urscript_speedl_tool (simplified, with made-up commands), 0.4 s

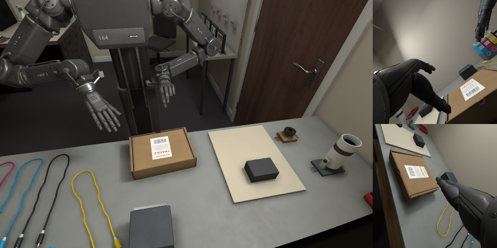R -307 481 538, -3 100 2, 71 3 -71, 25, tips 46 87 63, 22 120 81, 4 129 86, -15 122 82, -34 103 71. L -87 480 642, 15 65 -75, -13 76 63, 81, tips 12 10 103, 20 -89 104, 5 -90 105, -8 -34 56, -18 -33 50. Base. Camera 650, 0 68 73, 100 0 0

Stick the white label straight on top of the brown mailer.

halt
